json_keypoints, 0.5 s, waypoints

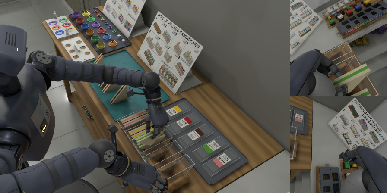R 492 -275 302, 0 0 -100, 100 0 0, 96, tips 15 -12 123, 21 106 124, 4 106 125, -13 107 122, -28 104 102. L 525 23 169, -20 -13 -97, -50 87 -1, 7, tips 16 -31 124, 16 -61 125, 6 -45 62, -10 -42 56, -22 -42 51. Base. Camera 492 -704 1111, 1 71 -71, 100 -1 0
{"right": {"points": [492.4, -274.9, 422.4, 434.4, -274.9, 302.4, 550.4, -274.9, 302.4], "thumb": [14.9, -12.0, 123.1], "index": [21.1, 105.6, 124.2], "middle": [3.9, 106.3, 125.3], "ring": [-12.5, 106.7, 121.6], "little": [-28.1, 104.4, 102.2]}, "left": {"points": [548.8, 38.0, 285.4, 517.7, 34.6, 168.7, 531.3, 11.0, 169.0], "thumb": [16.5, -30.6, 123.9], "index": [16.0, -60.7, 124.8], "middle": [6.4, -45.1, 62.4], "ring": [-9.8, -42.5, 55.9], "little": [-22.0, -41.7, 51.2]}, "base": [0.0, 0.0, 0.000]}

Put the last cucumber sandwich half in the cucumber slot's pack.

{"right": {"points": [492.3, -274.7, 422.5, 434.3, -274.7, 302.5, 550.3, -274.7, 302.5]}, "left": {"points": [548.0, 34.9, 236.5, 520.2, 29.4, 119.4, 530.1, 12.0, 119.6], "thumb": [16.5, -33.6, 122.9], "index": [16.0, -57.7, 123.8], "middle": [6.3, -45.1, 62.3], "ring": [-9.8, -42.6, 55.6], "little": [-21.4, -41.0, 51.3]}}
